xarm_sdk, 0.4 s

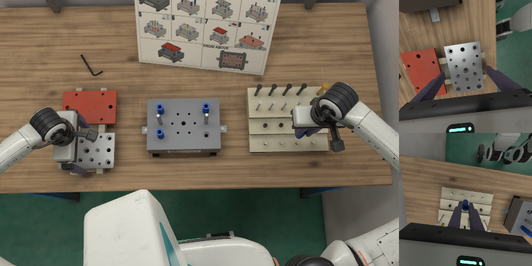R 390 -369 145, 0 0 -100, 10 100 0, 19. L 434 269 65, 0 0 -100, -100 10 1, 128. Base. Camera 178 -46 1104, 25 -3 -97, -12 -99 1
right.set_servo_cartesian([390.0, -369.1, 145.1, -179.8, -0.1, 174.4])
right.set_gripper_position(128)
left.set_servo_cartesian([433.7, 268.8, 64.9, 179.7, 0.2, -95.5])
left.set_gripper_position(850)
base.move(0.0, 0.0, 0.0)

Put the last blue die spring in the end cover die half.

right.set_servo_cartesian([404.2, -267.5, 159.9, -179.9, -0.1, 174.4])
right.set_gripper_position(108)
left.set_servo_cartesian([433.6, 268.8, 65.1, 179.7, 0.2, -95.5])
base.move(-0.1, 0.0, 0.0)
